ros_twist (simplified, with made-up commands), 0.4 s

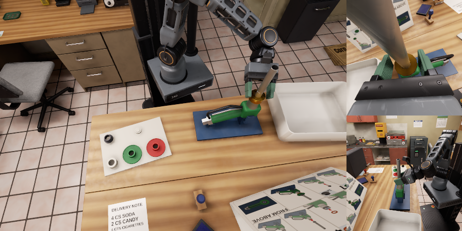R 498 148 212, 77 -43 -48, -49 -87 -1, 60. Base. Camera 730 -246 741, -46 15 -87, 39 92 -5

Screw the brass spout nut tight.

twist: {linear: {x: -0.004, y: 0.005, z: 0.000}, angular: {x: -0.03, y: -0.01, z: 1.80}}
gripper: {position: 0.060}
cmd_vel: {linear: {x: 0.000, y: 0.000}, angular: {z: 0.000}}
